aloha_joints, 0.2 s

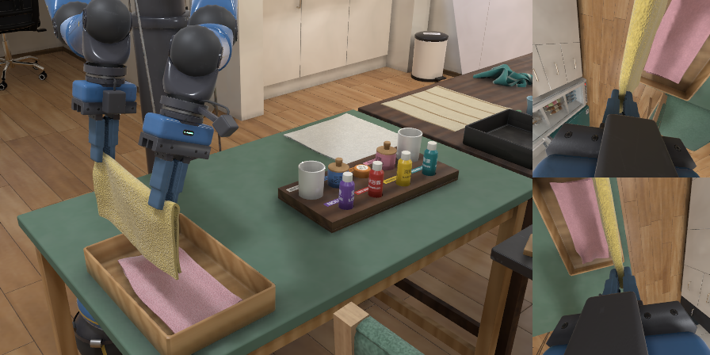R joints -33 58 52 -11 -102 -16, 662 112 1016, 21 -9 -97, 69 -69 21, 12. L joints 8 60 45 14 -84 -140, 806 259 1014, 37 -19 -91, -65 65 -40, 11. Torso joints 654. Base. Camera 1574 512 1458, -88 -11 -46, -12 99 -1
[0.133, 1.049, 0.784, 0.245, -1.473, -2.440, 0.12, -0.575, 1.020, 0.899, -0.192, -1.788, -0.272, 0.12, 0.654, 0.000, 0.000, 0.000]

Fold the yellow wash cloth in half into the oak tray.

[0.133, 1.049, 0.789, 0.245, -1.475, -2.439, 0.10, -0.575, 1.019, 0.907, -0.192, -1.794, -0.273, 0.10, 0.630, 0.000, 0.000, 0.000]
